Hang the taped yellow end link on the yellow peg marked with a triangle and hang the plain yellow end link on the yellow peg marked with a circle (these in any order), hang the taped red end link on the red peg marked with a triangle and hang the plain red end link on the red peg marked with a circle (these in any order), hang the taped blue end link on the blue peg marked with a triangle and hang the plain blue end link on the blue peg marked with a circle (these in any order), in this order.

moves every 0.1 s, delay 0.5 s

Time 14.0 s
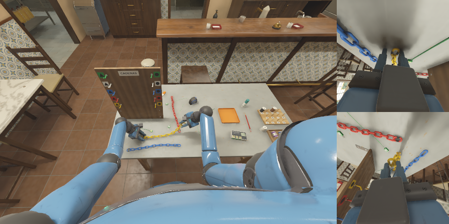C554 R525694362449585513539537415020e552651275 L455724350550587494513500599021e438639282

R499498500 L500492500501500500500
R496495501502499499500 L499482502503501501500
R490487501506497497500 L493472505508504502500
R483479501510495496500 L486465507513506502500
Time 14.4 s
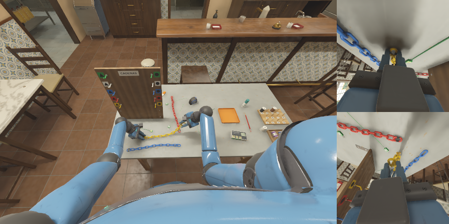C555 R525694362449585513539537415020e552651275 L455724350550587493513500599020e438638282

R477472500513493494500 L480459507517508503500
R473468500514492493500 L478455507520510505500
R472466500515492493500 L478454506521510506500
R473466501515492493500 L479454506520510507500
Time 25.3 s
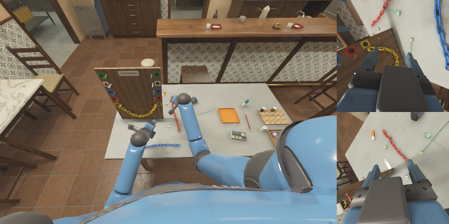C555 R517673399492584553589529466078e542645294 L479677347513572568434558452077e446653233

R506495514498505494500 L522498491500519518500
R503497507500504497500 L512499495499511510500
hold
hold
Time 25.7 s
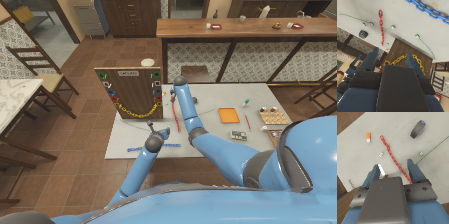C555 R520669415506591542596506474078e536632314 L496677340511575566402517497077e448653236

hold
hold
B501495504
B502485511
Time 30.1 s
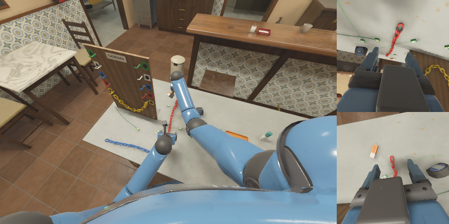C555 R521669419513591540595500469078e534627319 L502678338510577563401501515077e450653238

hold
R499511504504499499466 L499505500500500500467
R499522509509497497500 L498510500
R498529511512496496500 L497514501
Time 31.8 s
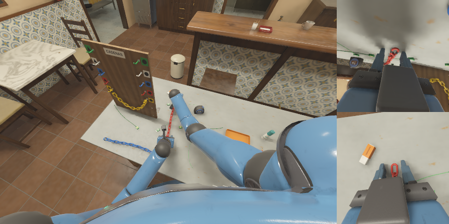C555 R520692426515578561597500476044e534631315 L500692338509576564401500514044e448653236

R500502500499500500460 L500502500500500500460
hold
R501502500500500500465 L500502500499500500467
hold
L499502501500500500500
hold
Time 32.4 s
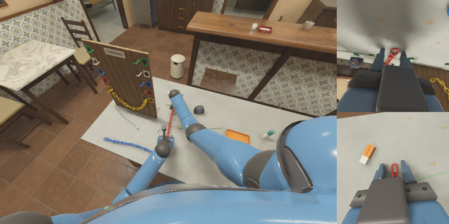C554 R520692426515577562597500476044e534631315 L500692338509576564401500514044e448653236

hold
hold
hold
R501494500500500499500 L499494501499499498500
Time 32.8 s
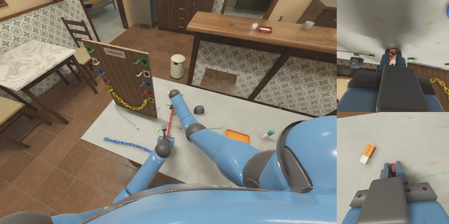C554 R520692426515578561597500476020e534631315 L500692338509577564401500514020e448653236

R501485499501500497500 L497484502498497495500
R502478497504500494500 L492474502496491486500
R504476494507501490500 L487469501493484475500
R505473493511501487500 L482466501490479468500
R506471493513501486500 L479463502487477466500
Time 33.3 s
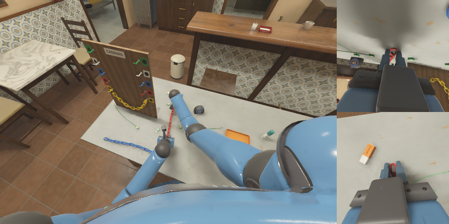C554 R520692426515578561597500476020e534631314 L500692338510576564401500514020e448653236

R509470492515502487500 L477461504484475467500
R510469490517502488500 L476461507482473469500
R510470484517501490500 L475462509480470474500
R509471478517500492500 L474462509478468478500
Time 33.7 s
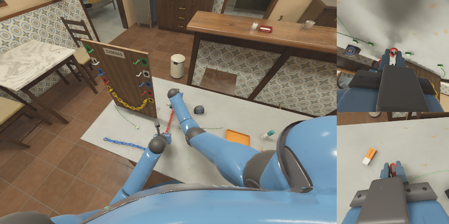C555 R521682424524570567597491475020e533636308 L496680339521577560405529495020e447653235

R507473469516501493500 L475461509480466481500
R506475463514502494500 L477463508483465485500
R506480466512502495500 L482469506487470489500
R505485473509501496500 L489476504492478492500
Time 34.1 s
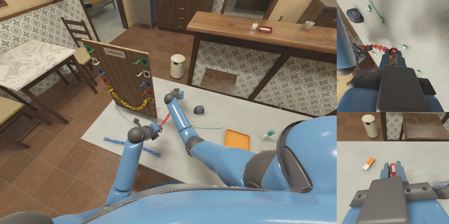C555 R525669419536547580593479470020e535643296 L485663341537577552440563450020e448653242

R502492485505501498500 L495487502497488496500
L499497501
R500500500
hold
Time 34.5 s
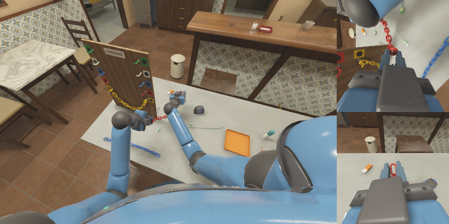C555 R528658405541527587591478464020e540649281 L475647345533581548493553416020e449650257

L500500500500500500500
hold
hold
R500501499
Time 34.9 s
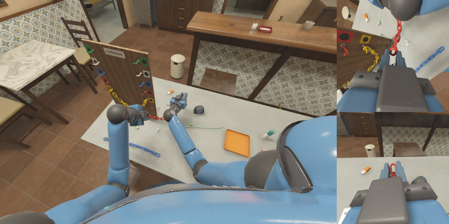C554 R528655400543520588590478462020e541650277 L472642346530582550509549413020e449649259

hold
R500500500
hold
hold
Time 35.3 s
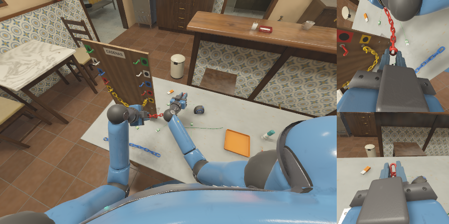C555 R529655400543520588590478461020e541650277 L472642346530582549509549413020e449649259

hold
hold
hold
hold
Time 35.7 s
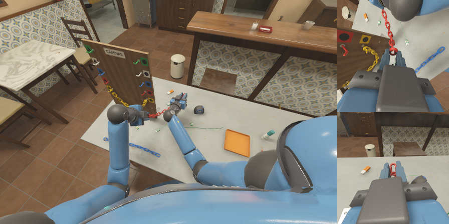C555 R529655399543520588590478461020e541650277 L472642346530582549509549413020e449649259

hold
hold
hold
hold
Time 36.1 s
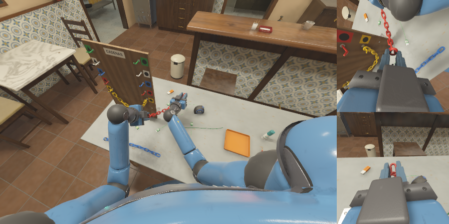C555 R529655399543520588590478461020e541650277 L472642346530582549509549413020e449649259

hold
hold
hold
hold
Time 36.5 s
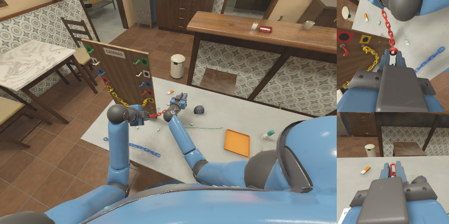C555 R529655399543520588590478461020e541650277 L472642346530582549509549413020e449649259

hold
B500501500
B498504499
B496511496
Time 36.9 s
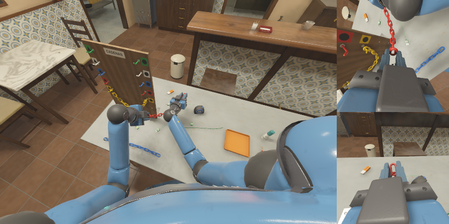C555 R529655399543520588590478461020e541650277 L472642346530582549509549413020e449649259

B493518493
B490524491
B487530489
B486536486
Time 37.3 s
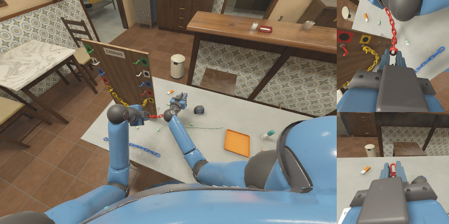C555 R528655399543520588590478461020e540650277 L472642346530582549509549413020e448649259

B484540484
B483544483
B482546483
B481548482
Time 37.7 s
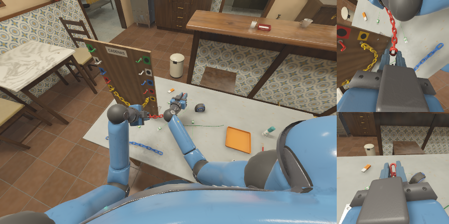C555 R528655399543520588590478462020e539650275 L472642345530582549509549413020e447649258

B481549481
B481549481
B481548482
B482545483
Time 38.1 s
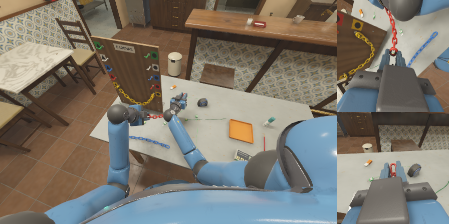C555 R528655399543520588590478462020e541650277 L472642346530582549509549413020e449649259

B484542483
B486537485
B487532488
B489527490
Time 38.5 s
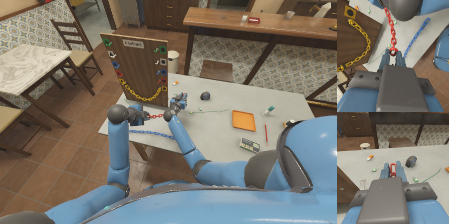C554 R529655399543520588590478461020e539650276 L473642346530582550509549413020e447649258

B492521492
B494514494
B497507497
hold
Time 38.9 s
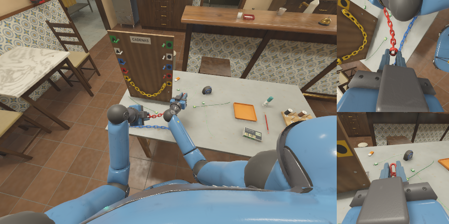C554 R529655400543520588590478461020e540650276 L473642346530582550509549413020e448649258

hold
hold
hold
hold
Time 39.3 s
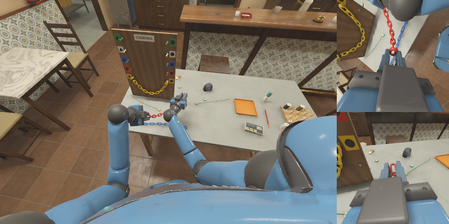C554 R529655400543520588590478461020e542650278 L473642346530582550509549413020e450649259

hold
hold
hold
hold
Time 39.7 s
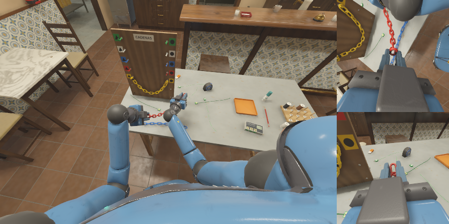C555 R528655399543520588590478462020e541650277 L472642345530582549509549413020e449649259

hold
hold
hold
hold
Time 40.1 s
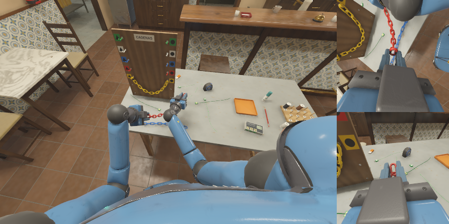C554 R529655399543520588590478461020e541650277 L473642346530582550509549413020e449649259

hold
hold
hold
R495494497503498500500 L494493509499493495500
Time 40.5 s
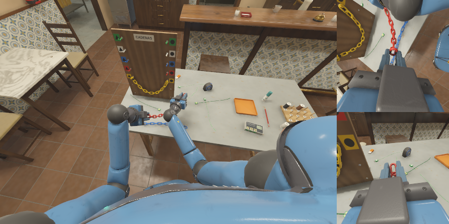C555 R529655399543520588590478461020e541650277 L472642346530582549509549413020e449649259

R490488495505496500500 L487485520497485489500
R485484495507494500500 L480479528496480485500
R482482495509494500500 L477476532496476483500
R480480496509493500500 L476474534495475481500
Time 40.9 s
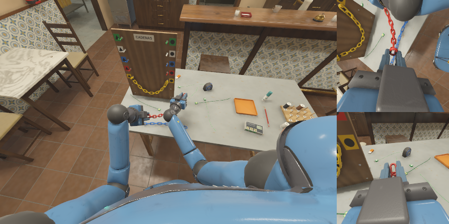C555 R529655399543520588590478461020e541650277 L472642346530582549509549413020e449649259

R479479498509493500500 L475473534495475481500
R478478499509493499500 L475473534495476480500
R478478499509492499500 L475473534495476479500
R477479499509492500500 L475473533494477479500
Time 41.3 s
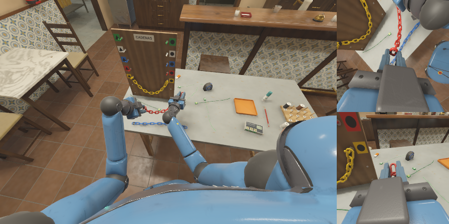C555 R522649397536511593593482466020e542651274 L465634357532578554544539419020e446645270

R477479498508492500500 L475473533494477479500
R476478497508492499500 L475473533494477479500
R475478495509492499500 L475472532493478478500
R476479493508492500500 L475472532493478477500
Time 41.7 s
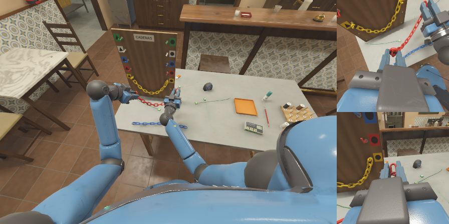C555 R513639396525498597596486475020e541651273 L453622373534572560579513440020e440638283

R476480491507493499500 L476474531494479478500
R480484491506494499500 L480478525495483482500
R486488493505496500500 L485484517496488487500
R493494496 L493491509498494493500
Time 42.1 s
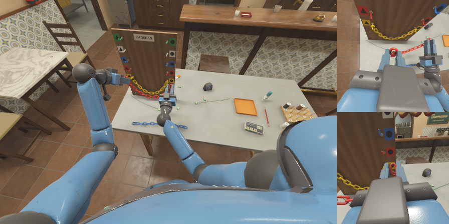C555 R502630395513485598598488485020e540651273 L442610387536568565593478471020e433628295

R498498499501499500500 L499497502500498498500
hold
hold
L500499500
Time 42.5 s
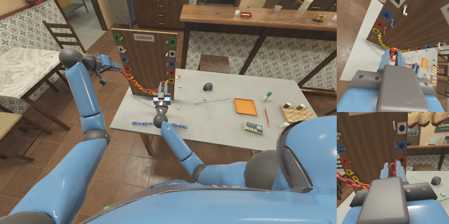C555 R493623391504477597599488493020e540651273 L433600399537563568587451498020e427618303

hold
R501499500
hold
hold
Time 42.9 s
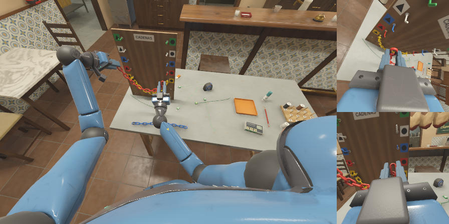C555 R492622391503476597599488494020e539651273 L433600399537563569586449500020e427618303

hold
hold
hold
hold
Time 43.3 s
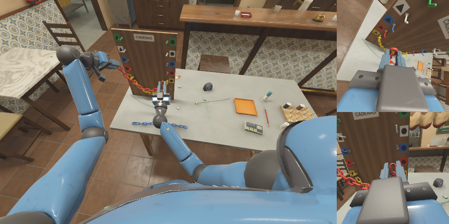C555 R493622391503476597599488494020e540651273 L433600399537563569586450500020e427618303

R503498508 L502514507
R505496517 L505528516
R506495522 L507536521
R507495524499500499500 L507540523
R507495524 L506540523500499500500
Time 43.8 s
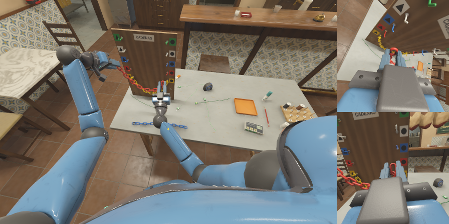C555 R493622391503476597599488494020e540651273 L433600399537563569586450500020e427618303

R507496523 L505536522
R506501520 L505525521
R504505517 L504515520
R503508514 L503508516
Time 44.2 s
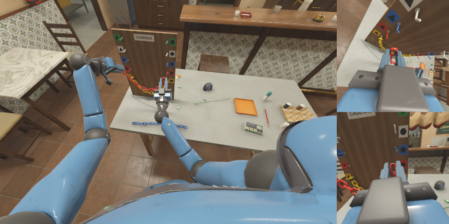C555 R495620400503476597599488493020e537649278 L435615408537563568586449500020e430620302

R502508512 L502504513
R502507509 L502504510
R501506507 L502504508
R501507506 L502505507
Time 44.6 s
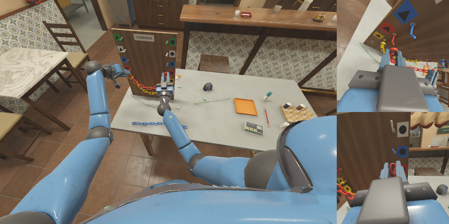C555 R498620410503476597599487494020e536647285 L437627418537563569586449500020e431618304

R502507506 L502506507
R502506507 L502505508
R502504507 L502503508
R501502504 L501502504
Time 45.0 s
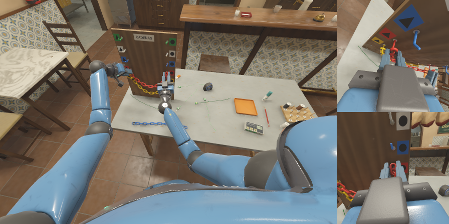C555 R499624415503476597599487494020e535646288 L438629423536563569586449500020e432614307

hold
hold
hold
R500500500 L500500500
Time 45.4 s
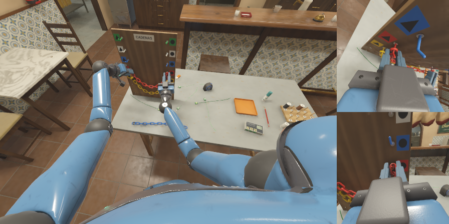C555 R499627417503476597599487494020e535646289 L439632426537563569586449500020e432612308

hold
hold
hold
hold
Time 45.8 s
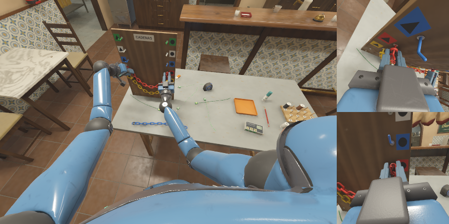C555 R499627418503476597599487494020e534645290 L439632427536563569586449500020e432611309

R500499500500500500520 L500500500500500500520
hold
hold
hold
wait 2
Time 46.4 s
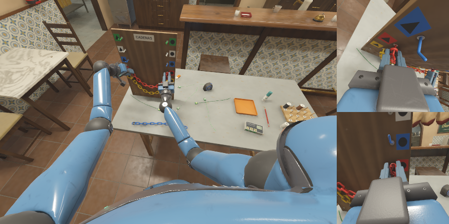C555 R499627418503476597599487494020e534645290 L439632427536563569586449500020e432611309

hold
hold
hold
L500499500
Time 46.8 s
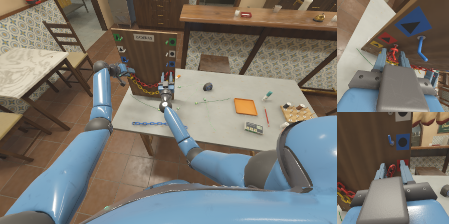C555 R499627418503476597599487494040e534645290 L439632427536563569586449500040e432611309

hold
L501499500
hold
L500499500
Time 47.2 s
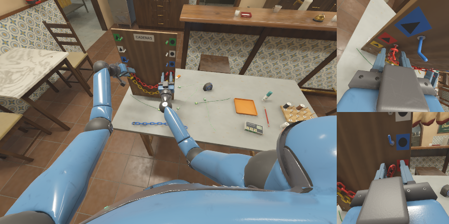C555 R499627418503476597599487494040e534645290 L439632427536563569586449500040e432611309

hold
hold
hold
hold
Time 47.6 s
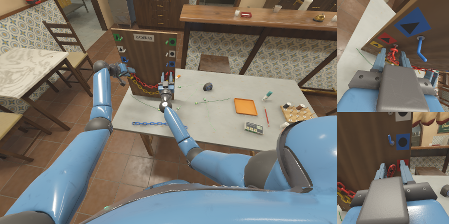C555 R499627418503476597599487494040e534645290 L439632427536563569586449500040e432611309

hold
hold
hold
hold
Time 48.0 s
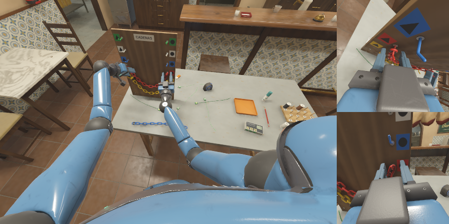C555 R499627418503476597599487494040e534645290 L439632427536563569586449500040e432611309

hold
hold
R499498491500500500538 L499498491500500500538
R498497483500500501500 L497497482
